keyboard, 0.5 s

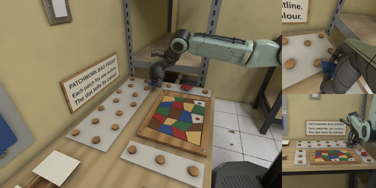R 52 367 676, -19 97 -13, -26 8 96, 20, tips 22 29 129, 23 81 130, 8 54 76, -13 52 67. Base. Camera 384, -2 53 85, 100 4 0

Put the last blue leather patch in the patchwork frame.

> x15 B -47 0 0.1
